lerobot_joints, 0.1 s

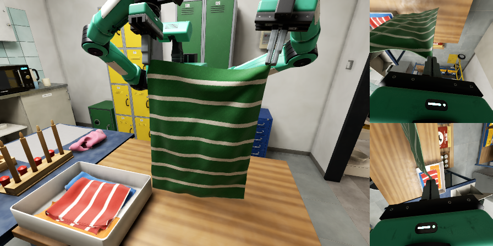R joints 121 0 -82 63 -81 101 -25, 617 98 495, 30 5 -95, 95 -1 30, 1. L joints 134 55 -103 80 110 -98 -165, 616 414 499, 31 -14 -94, 21 98 -7, 2. Torso joints 594. Base. Camera 1081 338 516, -89 -25 -38, -27 96 0
{"right_j1.pos": 120.7, "right_j2.pos": 0.1, "right_j3.pos": -81.7, "right_j4.pos": 63.0, "right_j5.pos": -80.9, "right_j6.pos": 100.5, "right_j7.pos": -24.7, "right_grip.pos": 1, "left_j1.pos": 134.0, "left_j2.pos": 55.4, "left_j3.pos": -102.7, "left_j4.pos": 79.6, "left_j5.pos": 109.8, "left_j6.pos": -97.7, "left_j7.pos": -165.0, "left_grip.pos": 1, "t1.pos": 593.8, "forward.pos": 0.0, "left.pos": 0.0, "turn_left.pos": 0.0}

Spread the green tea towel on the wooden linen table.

{"right_j1.pos": 119.3, "right_j2.pos": 0.0, "right_j3.pos": -82.0, "right_j4.pos": 62.8, "right_j5.pos": -81.7, "right_j6.pos": 98.5, "right_j7.pos": -25.2, "right_grip.pos": 0, "left_j1.pos": 132.6, "left_j2.pos": 55.6, "left_j3.pos": -102.7, "left_j4.pos": 78.7, "left_j5.pos": 109.0, "left_j6.pos": -96.7, "left_j7.pos": -166.4, "left_grip.pos": 0, "t1.pos": 593.8, "forward.pos": 0.2, "left.pos": 0.0, "turn_left.pos": 0.0}
